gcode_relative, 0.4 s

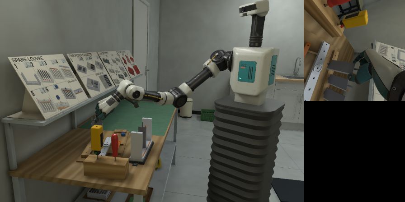R 611 -542 191, 14 -60 -79, 96 26 -3, 26, tips 15 19 124, 16 74 125, 7 45 63, -10 43 56, -22 42 51. Base. Camera 1312 431 580, -73 -64 -23, -66 75 2

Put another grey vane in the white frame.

G91 G1 X-25.6 Y37.0 Z1.1 A-0.4 B-0.1 C-15.9 S0.0
